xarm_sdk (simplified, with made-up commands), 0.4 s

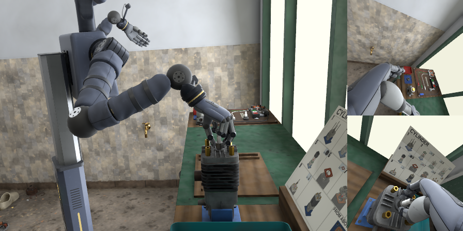R 229 -656 261, 0 0 -100, 73 -69 0, 14, tips 14 31 124, 24 61 125, 6 60 125, -10 41 57, -22 41 52. L 478 371 555, 64 -54 -54, -44 -84 32, 96, tips 15 12 123, 21 -106 124, 4 -106 125, -13 -107 122, -28 -104 102. Base. Camera -273 -1347 576, 45 86 -26, 88 -48 -7
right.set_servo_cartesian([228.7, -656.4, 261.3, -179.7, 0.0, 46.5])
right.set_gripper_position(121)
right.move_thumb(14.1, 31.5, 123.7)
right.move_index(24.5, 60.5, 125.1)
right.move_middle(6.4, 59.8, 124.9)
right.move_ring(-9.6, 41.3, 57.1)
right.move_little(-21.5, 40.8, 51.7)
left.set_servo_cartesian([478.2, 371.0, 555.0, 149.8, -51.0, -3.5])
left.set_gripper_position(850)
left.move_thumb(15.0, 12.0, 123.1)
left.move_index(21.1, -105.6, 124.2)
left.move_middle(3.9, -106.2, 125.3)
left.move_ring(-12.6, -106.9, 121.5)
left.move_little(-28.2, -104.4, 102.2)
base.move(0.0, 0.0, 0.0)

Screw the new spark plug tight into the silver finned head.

right.set_servo_cartesian([229.7, -657.3, 261.2, -179.9, 0.2, -0.7])
right.set_gripper_position(0)
right.move_thumb(16.9, 47.5, 118.2)
right.move_index(22.2, 52.8, 122.5)
right.move_middle(6.0, 52.7, 121.9)
right.move_ring(-10.6, 42.3, 56.1)
right.move_little(-21.3, 41.0, 51.5)
left.set_servo_cartesian([479.0, 371.0, 554.7, 149.7, -50.9, -3.5])
base.move(-0.1, 0.0, 0.0)
